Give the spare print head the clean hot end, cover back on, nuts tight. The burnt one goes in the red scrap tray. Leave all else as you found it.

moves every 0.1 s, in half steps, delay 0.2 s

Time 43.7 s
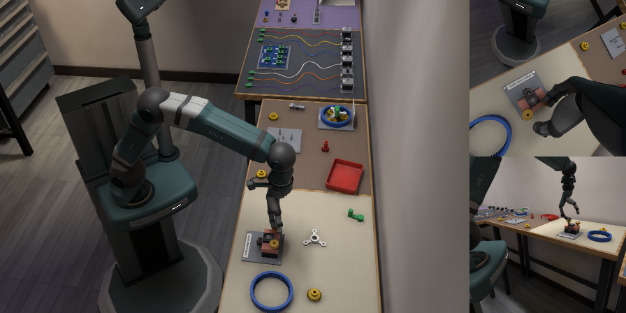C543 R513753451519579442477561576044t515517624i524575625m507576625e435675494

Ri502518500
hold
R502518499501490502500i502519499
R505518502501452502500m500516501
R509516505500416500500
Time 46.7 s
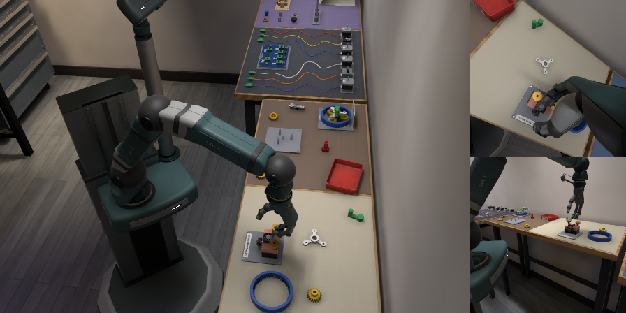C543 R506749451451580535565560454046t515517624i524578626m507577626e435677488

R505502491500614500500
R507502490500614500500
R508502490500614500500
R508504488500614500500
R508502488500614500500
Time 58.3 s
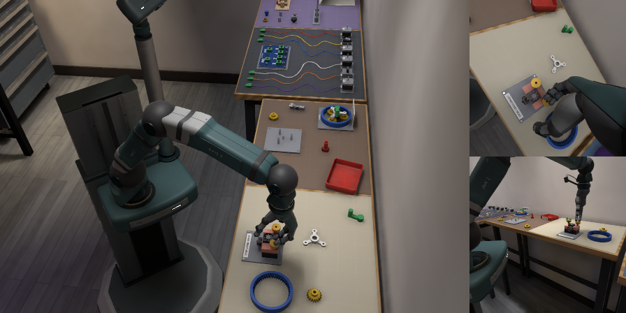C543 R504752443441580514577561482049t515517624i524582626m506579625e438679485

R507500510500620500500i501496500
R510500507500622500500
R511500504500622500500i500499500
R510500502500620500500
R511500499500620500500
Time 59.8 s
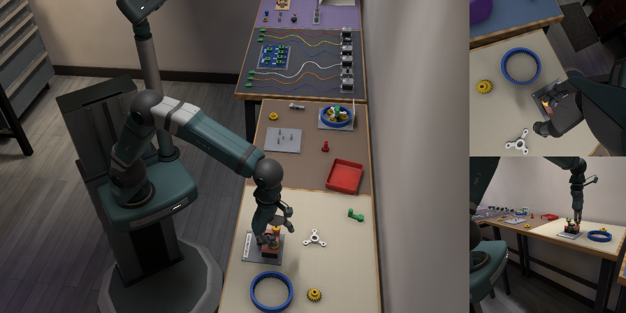C543 R514753443559580512422560484043t515517624i523574625m506575624e431674490

R497514512500376500500
R494514511500374500500i501507501m501505502
R493514510500376500500m501507502
R492514506500376500500i500508501
R491514504500374500500i500508501m501508502
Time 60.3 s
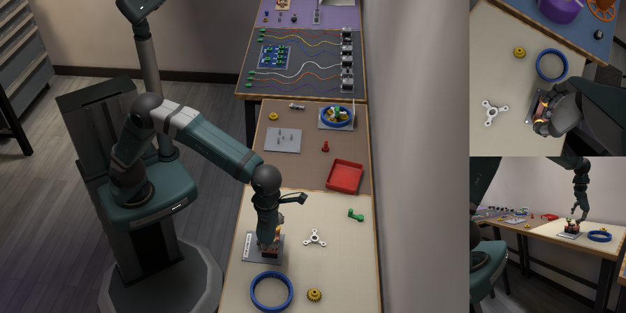C543 R511754447519580557475560424042t515517624i524574625m506574624e432676487

R490514502501374502500i501509501m501509502
R488516499501376502500i501510501
R489516496501376502500i502510501m501510502
R490516493501376502500i502511501
R493516490502376504500m501511502
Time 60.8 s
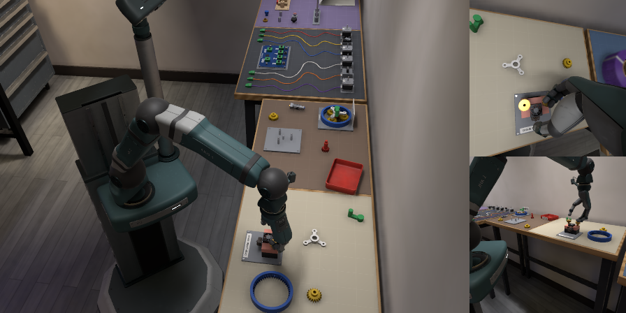C543 R505754445454581536564559450042t515517624i523574625m506574625e436678485

R495516489502376504500i502512501m501512502
R499516487502374504500i502513501
R501516488502376504500m501513502
R506516489502376504500i503514501m501514502
R506516489502376504500i503515501
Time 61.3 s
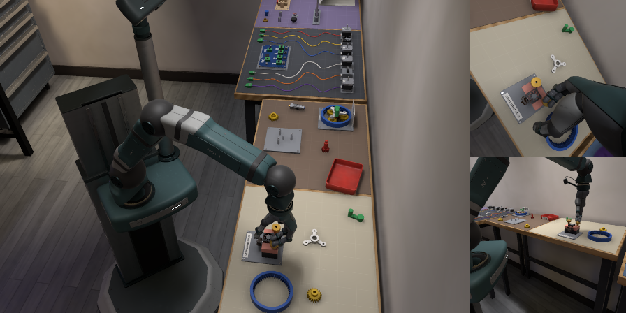C543 R504753440445581479576559526042t515517624i523574625m506574625e438679486

R509516491502374504500m501515502
R510516493502376504500i503516501m501515502
R511516495502376504500m501516502
R513518499502384504500i502516501
R509518500502424504500i502517501
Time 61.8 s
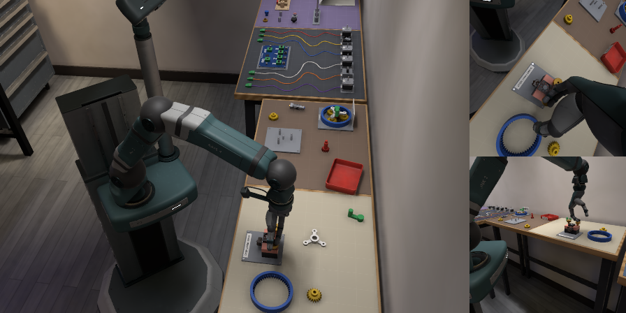C543 R509753437501579439501561579044t515517624i524575625m507576625e437677488

R504518500501470502500m500516502
R502520499501492502500
Ri502518500
hold
R500518500i503518500m499516502
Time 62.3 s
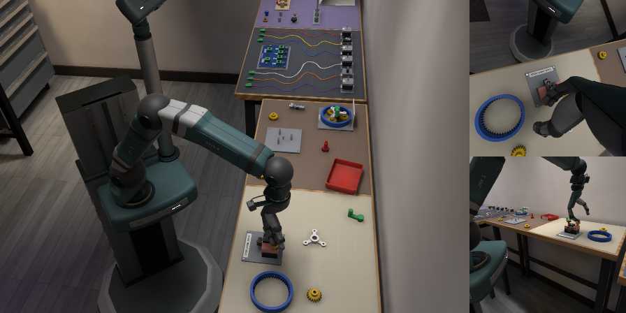C543 R511753437520580443474561575044t515517624i524576625m507577625e436677489

R501506502i503519500
R499494503501506502500
R495494502500548500500
R490500502500594500500m500508501
R489504501500616500500i501507499m500503501
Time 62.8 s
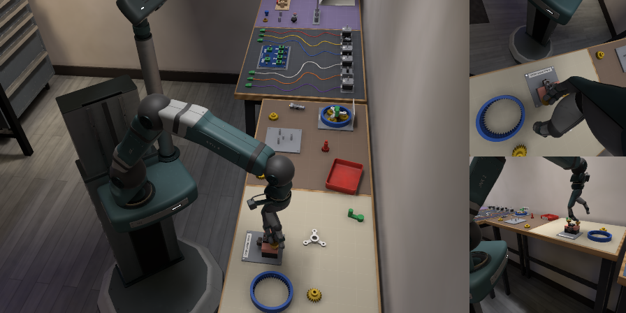C543 R510751437506580440493560579055t515517624i525586626m506588627e436677489

R490506502500622500500i500504500m500500501
R491506504500622500500i500502499m500498500
R491506504500622500500i499500500m500496500
R494506505500622500500i499499500m500495500
R496504506500622500500i499497500m500494499
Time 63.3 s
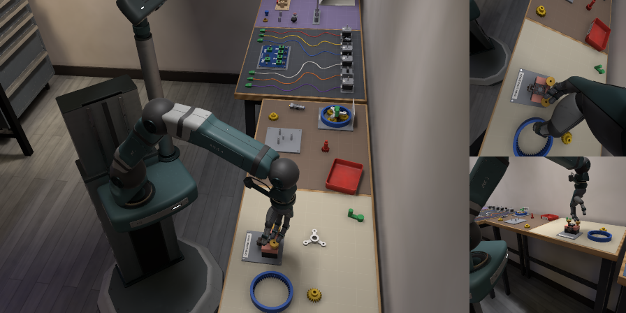C543 R505751440449580468568560542054t515517624i525585626m506585627e439679486

R499504507500622500500i499497500m500494498
R500502509500622500500i499497500m500495499
R502500510500622500500i499497500m500497499
R504500509500622500500i500496500
R506500508499622498500
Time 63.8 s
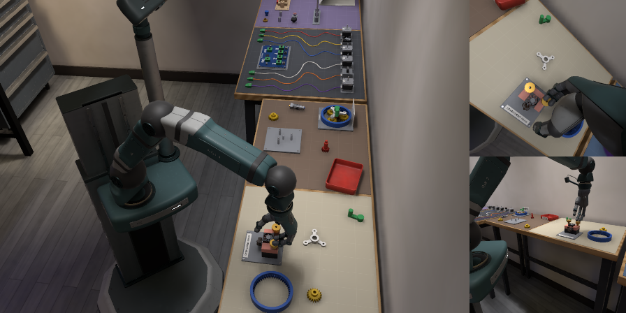C543 R505752444446580527572561465048t515517624i524581626m506578625e437679485

R508500507499620498500
R511500506500622500500
R512500501500622500500
R511500499500620500500
R510498498500620500500
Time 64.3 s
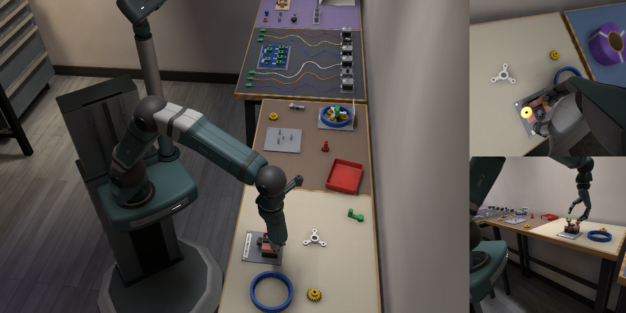C543 R509752447500580560500560420046t515517624i524578626m506577625e433676487

R509500496500622500500
R510500493500622500500
R507500490500622500500
R504504489500614500500
R503514492500572500500
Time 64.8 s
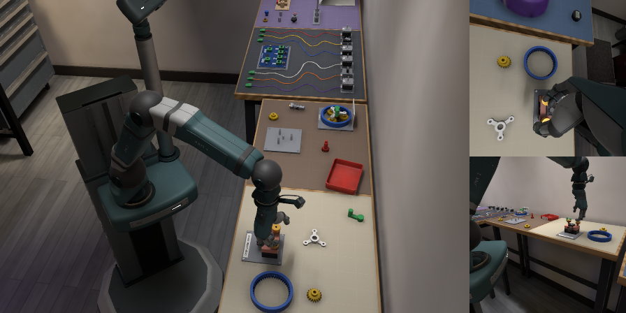C543 R514752444557580521425560472046t515517624i524578626m506577625e431674490

R504524498500520500500
R500520504500454500500
R501516511500404500500i500503500
R501514513501382502500m500504501
R497514512500376500500i500506501m501505502
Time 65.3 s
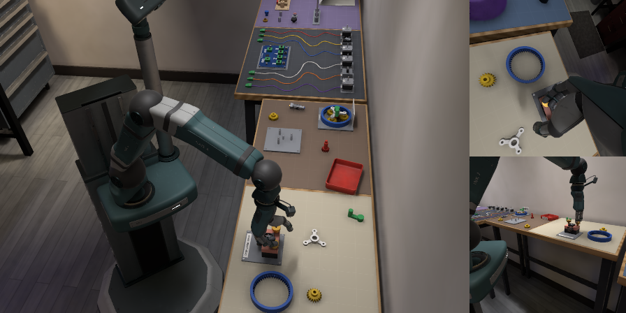C543 R513754445550580533434560456042t515517624i524573625m506574624e431674490

R494514511500376500500i500507501m501506502
R492514510500376500500i500508501
R490514507500376500500i500508501m501507502
R489514505500374500500i500509501m501508502
R489514501501374502500i500510501m501509502
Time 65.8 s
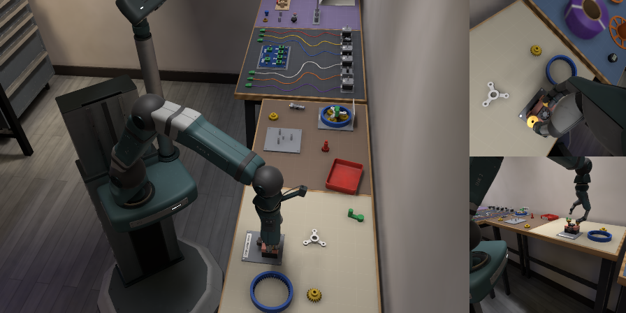C543 R509753447493580559511560420042t515517624i523574625m506574624e433676487

R488514499501376502500m501509503
R489514494501376502500i501511502m501510503
R490514492501376502500m502511503
R493516490502376504500i501512501
R497516488502376504500m502511502
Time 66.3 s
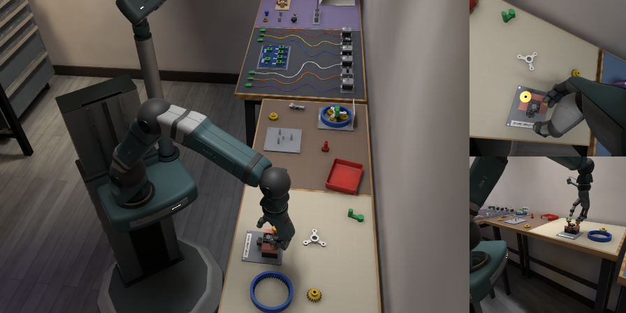C543 R505753444447581525573559465043t515517624i523574625m506575625e436678485

R499516487502374504500i501513501m502512502
R500516487502376504500i502514501
R505516487502376504500m501513502
R508518488502376504500i502515501m501513502
R509518491502374504500m501514502
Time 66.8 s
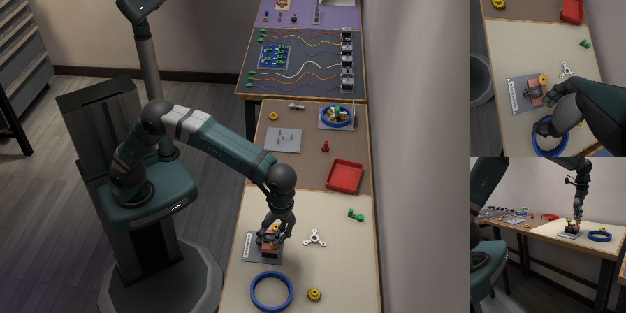C543 R506753438459580457557560556043t515517624i524574625m507575625e438679486

R512518492502376504500i501516500
R513518494502376504500i501517500m501515501
R513518499502384504500
R509518500501424502500i501517500m501515501
Rm501515502
